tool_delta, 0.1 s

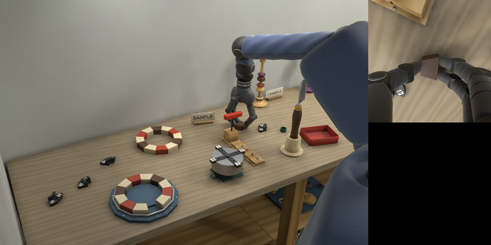R 246 867 1525, 0 100 0, -74 0 67, 30, tips 0 -27 176, 15 26 178, -15 25 178. Base. Camera 1717, 0 49 87, 100 0 0

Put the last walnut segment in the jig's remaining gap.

R500500500500500500484t500506498i500495499m500495499 B500500500
